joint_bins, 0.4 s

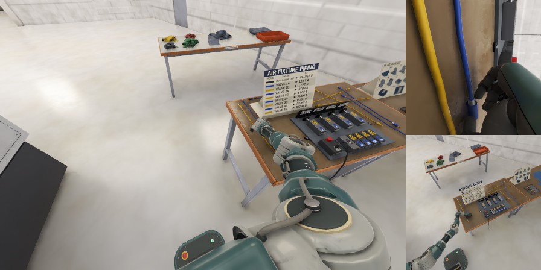R joints 41 47 -55 32 21 -84 62, 365 -658 863, -71 -12 -70, 14 -99 3, 15, tips 17 26 106, 17 69 108, 6 43 74, -10 40 66, -21 39 60. Torso joints 845. Base. Head -23 50. Camera 124 -36 1561, 59 -24 -77, -39 -92 0

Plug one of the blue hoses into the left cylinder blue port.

131 122 128 115 127 135 125 39 128 128 128 128 128 128 128 128 128 128 128 128 128 128 128 128 128 128 128 128 128
